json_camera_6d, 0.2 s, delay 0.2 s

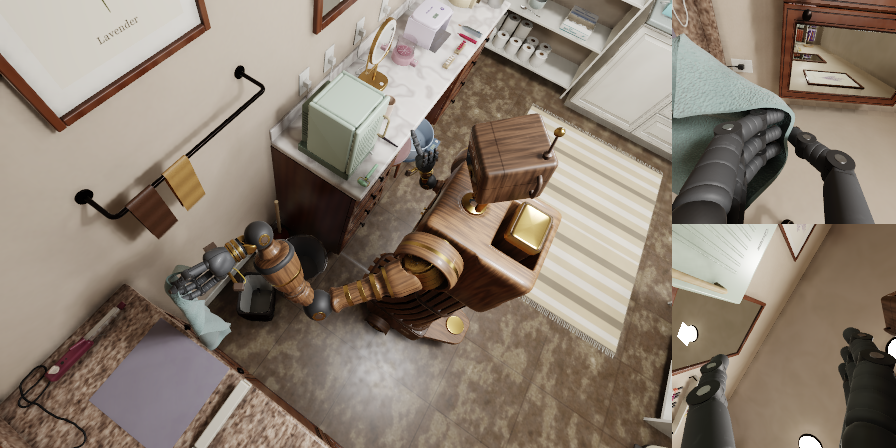R 342 -322 1350, -32 -55 -77, 32 71 -63, 126, tips 0 -75 145, 23 74 147, 0 74 147, -23 74 147. L -382 159 816, -76 56 -34, 10 -42 -90, 5, tips 0 12 145, 23 -9 146, 0 -11 147, -23 -9 147. Camera 2105, 10 -42 -90
{"right": {"position": [0.342, -0.322, 1.350], "rotation": [-0.894, 0.445, 0.048, 0.317, 0.705, -0.634], "gripper": 0.126, "thumb": [0.000, -0.075, 0.145], "index": [0.023, 0.074, 0.147], "middle": [0.000, 0.074, 0.147], "ring": [-0.023, 0.074, 0.147]}, "left": {"position": [-0.382, 0.159, 0.816], "rotation": [0.645, 0.719, -0.260, 0.101, -0.418, -0.903], "gripper": 0.005, "thumb": [0.000, 0.012, 0.145], "index": [0.023, -0.009, 0.146], "middle": [0.000, -0.011, 0.147], "ring": [-0.023, -0.009, 0.147]}}

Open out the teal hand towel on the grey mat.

{"right": {"position": [0.343, -0.322, 1.350], "rotation": [-0.894, 0.445, 0.048, 0.317, 0.705, -0.634], "gripper": 0.126, "thumb": [0.000, -0.075, 0.145], "index": [0.023, 0.074, 0.147], "middle": [0.000, 0.074, 0.147], "ring": [-0.023, 0.074, 0.147]}, "left": {"position": [-0.401, 0.194, 0.803], "rotation": [0.641, 0.722, -0.263, 0.101, -0.418, -0.903], "gripper": 0.002, "thumb": [0.000, 0.011, 0.145], "index": [0.023, -0.009, 0.146], "middle": [0.000, -0.008, 0.146], "ring": [-0.023, -0.008, 0.146]}}
